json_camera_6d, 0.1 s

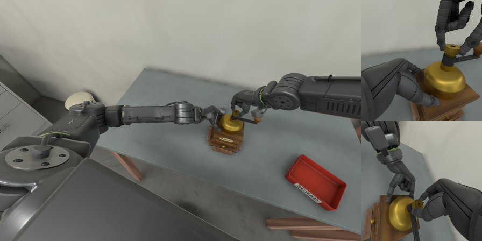R 209 -32 555, 0 58 82, -49 -71 50, 9, tips 16 24 105, 14 54 106, 5 38 53, -8 34 48, -18 34 44. L 162 6 632, 64 60 47, -32 77 -54, 44, tips 19 -1 106, 16 -79 107, 5 -37 58, -8 -34 51, -18 -33 46. Base. Camera 626, 0 -58 -81
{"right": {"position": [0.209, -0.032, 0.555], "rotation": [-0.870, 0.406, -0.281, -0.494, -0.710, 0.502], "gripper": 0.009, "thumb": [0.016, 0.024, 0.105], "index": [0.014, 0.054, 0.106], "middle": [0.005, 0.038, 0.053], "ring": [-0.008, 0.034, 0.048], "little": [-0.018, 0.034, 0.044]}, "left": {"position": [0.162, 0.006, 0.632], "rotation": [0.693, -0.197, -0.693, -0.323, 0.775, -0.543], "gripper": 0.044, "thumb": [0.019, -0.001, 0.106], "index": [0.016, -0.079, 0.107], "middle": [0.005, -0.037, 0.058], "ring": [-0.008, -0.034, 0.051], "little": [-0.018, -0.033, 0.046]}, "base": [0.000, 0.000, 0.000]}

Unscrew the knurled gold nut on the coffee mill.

{"right": {"position": [0.208, -0.032, 0.555], "rotation": [-0.873, 0.398, -0.283, -0.488, -0.708, 0.510], "gripper": 0.000, "thumb": [0.018, 0.035, 0.102], "index": [0.014, 0.043, 0.103], "middle": [0.005, 0.038, 0.053], "ring": [-0.009, 0.035, 0.047], "little": [-0.018, 0.035, 0.043]}, "left": {"position": [0.162, 0.011, 0.638], "rotation": [0.701, -0.199, -0.685, -0.323, 0.768, -0.553], "gripper": 0.049, "thumb": [0.013, 0.003, 0.105], "index": [0.012, -0.082, 0.105], "middle": [0.005, -0.037, 0.060], "ring": [-0.008, -0.034, 0.054], "little": [-0.018, -0.033, 0.048]}, "base": [0.000, 0.000, 0.000]}
